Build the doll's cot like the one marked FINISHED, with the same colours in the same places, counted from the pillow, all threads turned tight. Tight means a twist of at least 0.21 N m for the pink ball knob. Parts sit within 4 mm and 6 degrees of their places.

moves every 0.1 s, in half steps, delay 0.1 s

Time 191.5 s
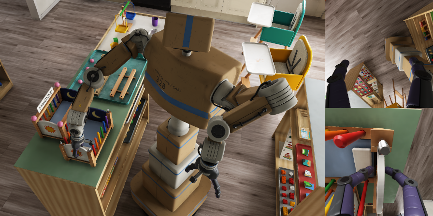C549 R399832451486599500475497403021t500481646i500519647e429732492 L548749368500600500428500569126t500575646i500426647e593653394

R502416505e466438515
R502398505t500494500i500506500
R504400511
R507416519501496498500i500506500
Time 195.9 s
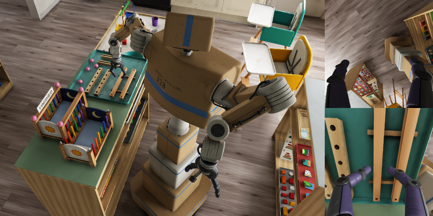C549 R436843614500600500597500475033t500475646i500524646e472731606 L547749369500600500428500569126t500575646i500426647e592653394

R498546499e503568475
R501550498t500505500i500495500e499566471
R503540499e496550476
R503522499t500505500i500495500e495528487
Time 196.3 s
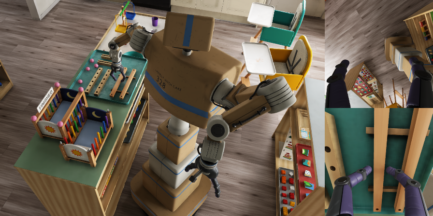C549 R436852613500600500597500475028t500478646i500522647e472743602 L547749369500600500428500569126t500575646i500426647e592653394

R503508499t500505500i500495500e501514494
R503500499500500500500t500505500i500495500
Rt500501500i500498500
Rt500509496i500486494
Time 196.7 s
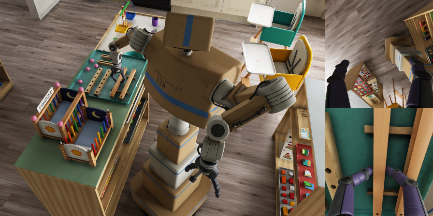C549 R436854613500600500597500475021t500482647i500519647e472746599 L547749369500600500428500569126t500575646i500426647e593653394

Rt500517492i500474488
Rt500522489i500467483
Ri500469484
Rt500521490i500468484
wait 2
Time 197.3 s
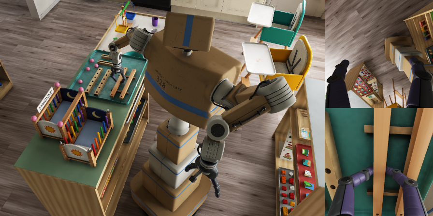C549 R436855613500600500597500475018t500483645i500518646e472746599 L547749369500600500428500569126t500575646i500426647e592653394

R501496498
R502496496
R502496496
hold
hold
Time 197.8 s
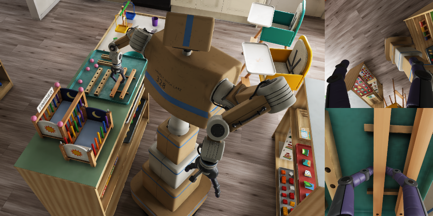C549 R436854613500600500597500475018t500483645i500518646e472746599 L547749369500600500428500569126t500575646i500426647e592653394

R502488501
R502480501
R503470499
R503460499
R503438499
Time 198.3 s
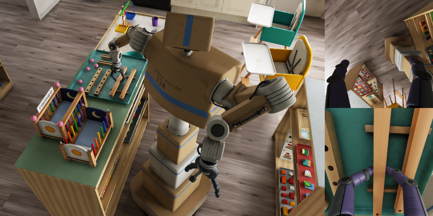C549 R436851613500600500597500475018t500483645i500518646e474744601 L547749369500600500428500569126t500575646i500426647e592653394

R502418501
R503408499
R503412499e525450518
R503430499
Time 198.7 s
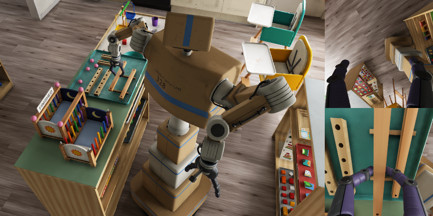C549 R435837613500600500597500475018t500483645i500518646e478734606 L547749369500600500428500569126t500575646i500426647e592653394

R502452501
R502476501
hold
hold
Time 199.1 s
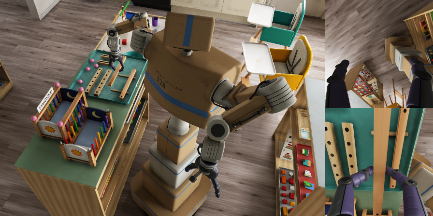C549 R436826613500600500597500475018t500483645i500518646e481728608 L547749369500600500428500569126t500575646i500426647e592653394

R503498499
hold
hold
R503498499
hold
R503498499
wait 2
R503500499e496492503 L503502499
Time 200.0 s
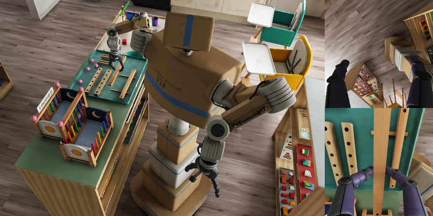C549 R436827613500600500597500475018t500483645i500518646e481728608 L547749369500600500428500569126t500575646i500426647e592653394

R502512501e480478508 L503514499e501518498
R502530501e464474510 L503532499e501534498
R503544499e457484506 L503546499e499544497
R501552498e453496502 L503556499e498550495
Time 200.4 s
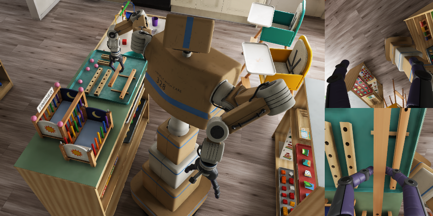C549 R436830613500600500597500475018t500483645i500518646e477725609 L547752369500600500428500569126t500575646i500426647e593657394

R501548498e457504497 L503552499e499548497
R502544501e462508495 L503546499e500546500
R504540502e460508492 L504540500e500544500
R503534499e456504490 L504536500e501542503
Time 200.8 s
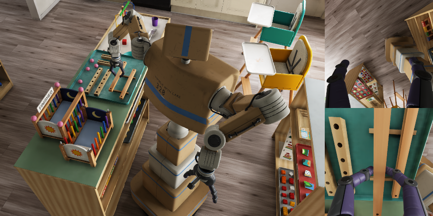C549 R436841613500600500597500475018t500483645i500518646e468726608 L547763369501600500428500569126t500575646i500426647e592667393

R503518499e457494488 L503520499e501530507
Re468486489
hold
hold
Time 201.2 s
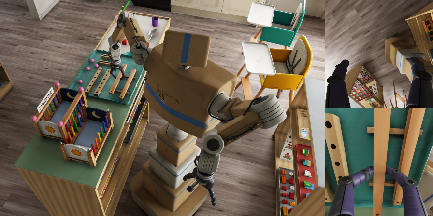C549 R436846613500600500597500475018t500484645i500518646e459725606 L547768369500600500428500569126t500575646i500426647e593673394

hold
L504500502
R502484496
R499458493
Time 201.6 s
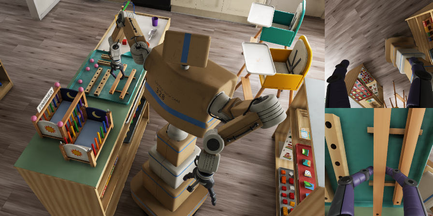C549 R436846613500600500597500475018t500484645i500518646e459725606 L547768369500600500428500569126t500575646i500426647e593673394

R495434478
R488418455
R480418431
R474426415
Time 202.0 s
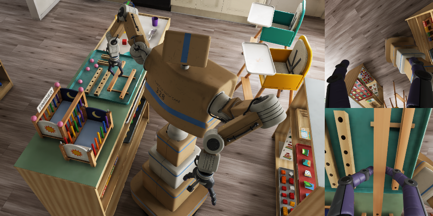C549 R434832606500600500597500475018t500484645i500518646e461715605 L547768369500600500428500569126t500575646i500426647e593673394

R469440403e487476490
R467454398i500467483e477496492
R465462392e461506488
R465468392
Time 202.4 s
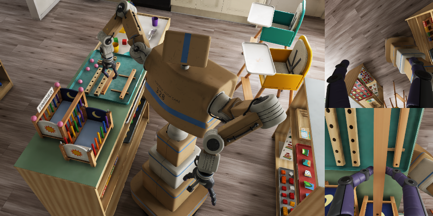C549 R427821586500600500597500475018t500483645i500518646e459709603 L547768369501600500428500569126t500575646i500426647e592673394

R466474391
R466478391
R464480390
R465484388
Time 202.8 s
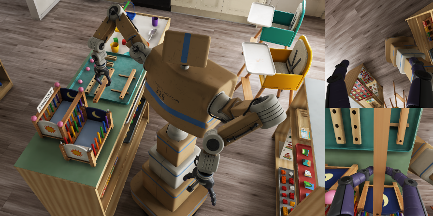C549 R419816564500600500597500475018t500483645i500518646e447713599 L547768369501600500428500569126t500575646i500426647e592673394

R465486388
R465488388
R471490407
R483494439
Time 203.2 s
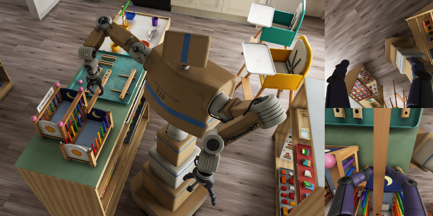C549 R411814541500600500597500475018t500483645i500518646e431724589 L547768369500600500428500569126t500575646i500426647e593673394

R493496463
R495496473
R494496475e482514478
R492496474e482498474 Le495500496
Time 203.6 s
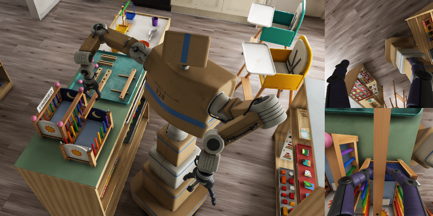C549 R409814533500600500597500475018t500483645i500518646e424731581 L547768369500600500428500569126t500575646i500426647e593672394

R491494473e480492473
R489492472e481490471 Le497502496
R489492464e473494463
R481492433e460494435
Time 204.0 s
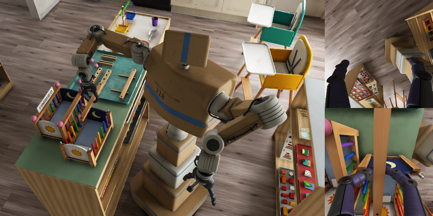C549 R407813527500600500597500475018t500483645i500518646e421730576 L547768369501600500428500569126t500575646i500426647e593672394

R470490404e453482403 Le498502499
R465490388e457468386
R465490388e466460380
R467488393e478456383
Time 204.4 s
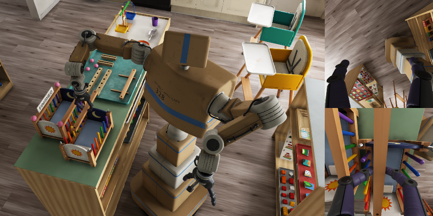C549 R400812508500600500597500475018t500483645i500518646e412727559 L547768369500600500428500569126t500575646i500426647e593673394

R469488403e488466390
R477492427499498502500
R487492452
R496496480
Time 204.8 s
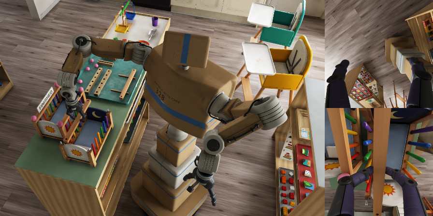C549 R394811490500600501597500476018t500483645i500518646e410720537 L547768368500600500428500569126t500575646i500426647e593673394

R500496496
hold
L502498501
hold
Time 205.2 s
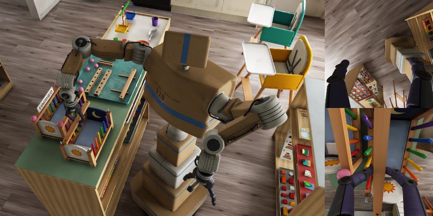C549 R394811488500600500597500476018t500483645i500518646e410720535 L547768369500600500428500569126t500575646i500426647e594673394

hold
R501498503
R502496505
hold
hold
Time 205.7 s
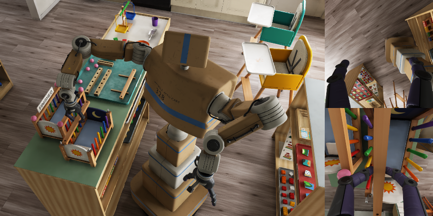C549 R393811488500600500597500476018t500483645i500518646e410720535 L547768368500600500428500569126t500575646i500426647e593673394

hold
R486498507
R469500510
R461502512499500497500
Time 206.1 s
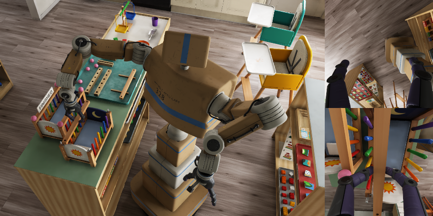C549 R392811489500600500597500476018t500483645i500518646e410720535 L547768369500600500428500569126t500575646i500426647e593673394

R463504513
R475508510
R491512505
R501508503
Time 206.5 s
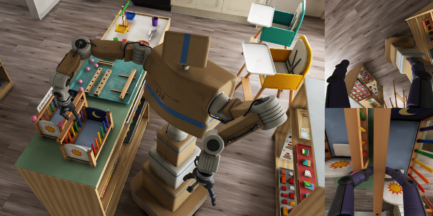C549 R385812491501600500597499476018t500483645i500518646e409722534 L547768369500600500428500569126t500575646i500426647e593673394

R504504502
R502502501
R502502501
R504502502
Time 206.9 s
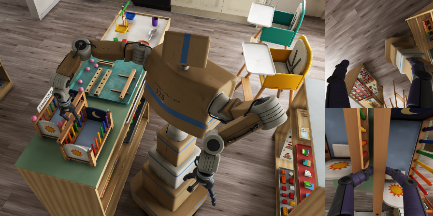C549 R385814491501600500597499476018t500483645i500518646e409723534 L547768369500600500428500569126t500575646i500426647e593673394

R506502501
hold
R503502499
R500502500
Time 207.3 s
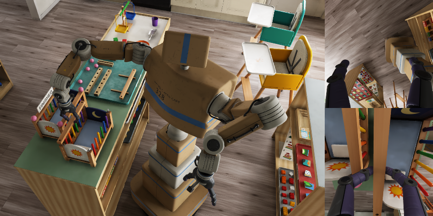C549 R385815491501600500597499476018t500483645i500517646e409723534 L547768369500600500428500569126t500575646i500426647e593673394

R500502500
hold
hold
hold
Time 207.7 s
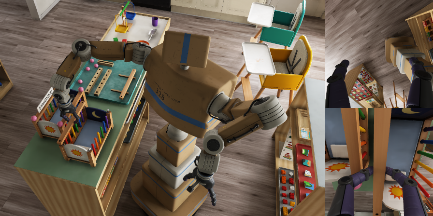C549 R385816491501600500597499476018t500483645i500517646e409724533 L547768369500600500428500569126t500575646i500426647e593673394

R503506499
R503514499
R503516499
R502514501t500515494i500474488
R502512501t500505498i500491497
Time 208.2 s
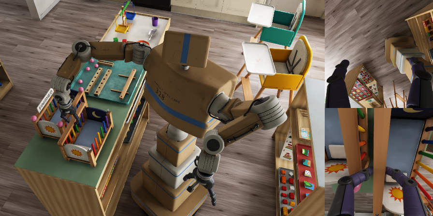C549 R385819491501600500597499476018t500483645i500517646e409725533 L547768369500600500428500569126t500575646i500426647e593673394

R502510501t500499500i500501500
Rt500497500i500503500
Rt500495500i500505500
Rt500491500i500508500
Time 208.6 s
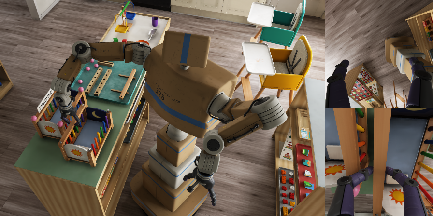C549 R385821491501600500597499476022t500481646i500520646e409726532 L547768369500600500428500569126t500575646i500426647e593673394

Rt500493500
Ri500504500
R502494501
R502480501
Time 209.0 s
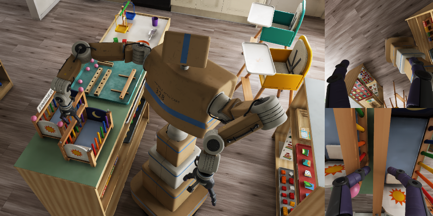C549 R385821491501600500597499476037t500473646i500527646e409726533 L547768369500600500428500569126t500575646i500426647e593673394

R502464501i500499500
R504448502t500504499i500493498
R504438502t500500501i500499500
R504446502t500506499i500491498
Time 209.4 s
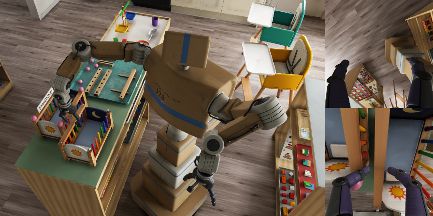C549 R385815491501600499597499476035t500474645i500525646e409723534 L547768369500600500428500569126t500575646i500426647e593673394

R504464502t500499501i500501501
R504482502i500502501
R502492501
Rt500499500
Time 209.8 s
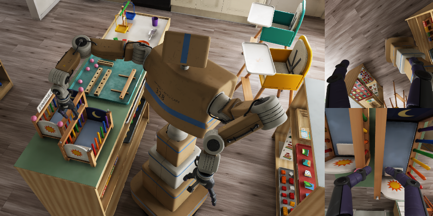C549 R385807491501600499597499476031t500475646i500522646e410720535 L547768369500600500428500569126t500575646i500426647e593673394

hold
B499501500
B490505500
B477512500
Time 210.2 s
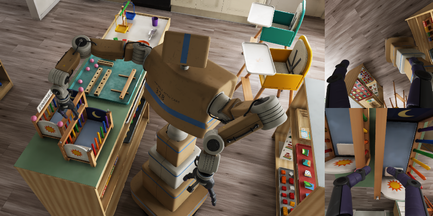C549 R385808491501600500597499476034t500474646i500525647e410720535 L547768369500600500428500569126t500575646i500426647e594673394

B464519500
B458522500
B460520500
B471515500
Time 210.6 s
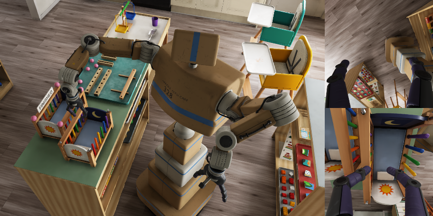C549 R399807496501600500597499476034t500474646i500525647e423719540 L561768373500600500428500569126t500575646i500426647e608673399

B486508500
hold
hold
hold
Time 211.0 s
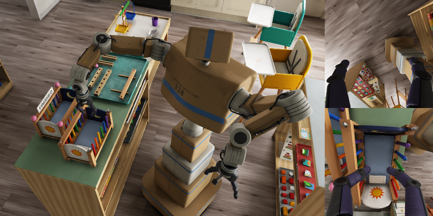C549 R407807498501600500597499476034t500474646i500525647e431720541 L570768376500600500428500569126t500575646i500426647e614673401

hold
hold
hold
hold
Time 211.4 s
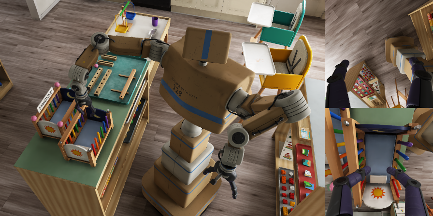C549 R406807498501600500597499476034t500474646i500525647e431720542 L569768376500600500428500569126t500575646i500426647e615673401

hold
hold
hold
R512502521
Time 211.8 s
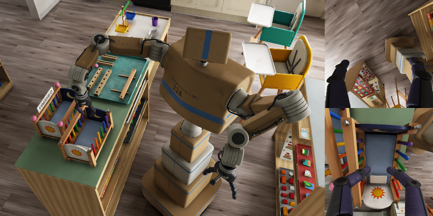C549 R406808498501600500597499476034t500474646i500525647e431720542 L569768375501600500428500569126t500575646i500426647e615673401

R521508543
R531516570
R538520589
R543524600
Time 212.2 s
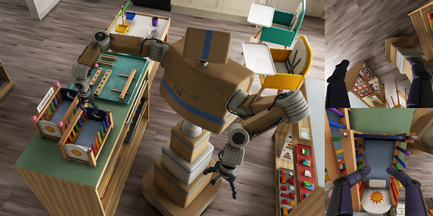C549 R410810505501600500597499476034t500474646i500525647e431721551 L569768376500600500428500569126t500575646i500426647e615673401

R545524601
R545524601
R545524601
R544524598
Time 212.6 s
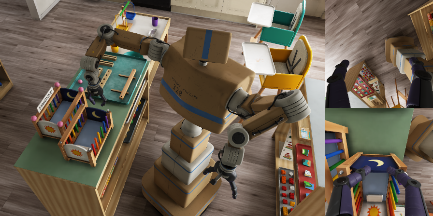C549 R418815526501600499597499476034t500474646i500525647e437726572 L569768376500600500428500569126t500575646i500426647e615673401

R546524599
R546524599
R544524598
R544524598
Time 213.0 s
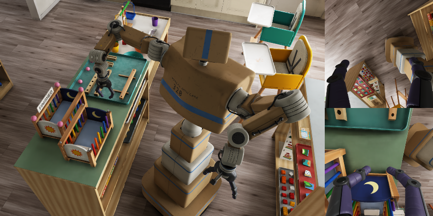C549 R427821547501600499597499476034t500474646i500525647e448731591 L569768376500600500428500569126t500575646i500426647e615673401

R544524598e572498563
R544524598
R544524598
R545526601501502503500
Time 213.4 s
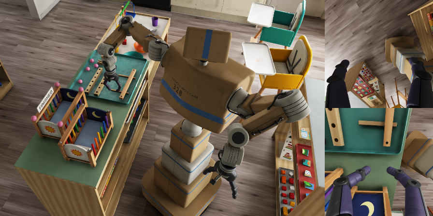C549 R435826567501600499597499476034t500474646i500525647e463732605 L569768376500600500428500569126t500575646i500426647e615673401

R545528601
R544528598e577498530
R545528597e569504522
R543532596e560504518 Le500500500
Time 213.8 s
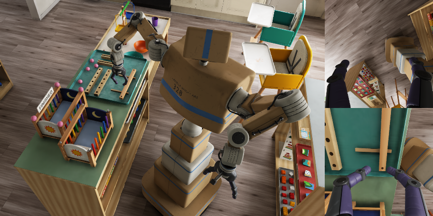C549 R444832588500600500597500475034t500474646i500525647e479731613 L569768376500600500428500569126t500575646i500426647e615673401

R541534590e546504511
R534532574e532508507
R523526549
R512516526
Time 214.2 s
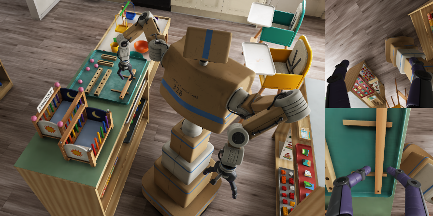C549 R451840606500600499597500475034t500474646i500525647e490732615 L569768376500600500428500569126t500575646i500426647e614673401

hold
hold
hold
hold
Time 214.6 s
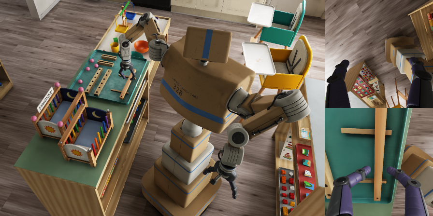C549 R453842609500600500597500475034t500474646i500525647e490733616 L569768376500600500428500569126t500575646i500426647e614673401

hold
R504496497
hold
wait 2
R500514500t500502499i500496499
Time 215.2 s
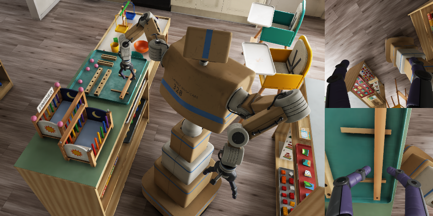C549 R453842609500600500597500475034t500474646i500525647e491733616 L569768376500600500428500569126t500575646i500426647e614673401

R500532500t500506499i500491498
R500546500t500502500i500497500
R502552501t500503501i500497501
R500542500t500503501i500498501
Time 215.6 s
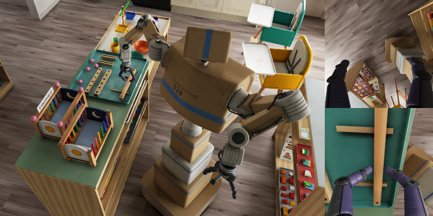C549 R453848609500600500597500475024t500478645i500519645e488737615 L569768376500600500428500569126t500575646i500426647e614673401

R502524501i500496500
Rt500505500i500495500
R503500499t500504499i500495499
Rt500512495i500482493
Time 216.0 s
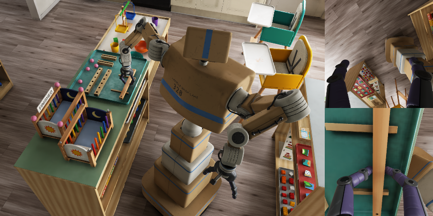C549 R452855609500600500597500475022t500480646i500518647e486741614 L569768376500600500428500569126t500575646i500426647e614673401

Rt500520491i500471486
Rt500522490i500468483
Rt500522490i500467483
hold
Ri500468483
R502494501
R502486501e510500502
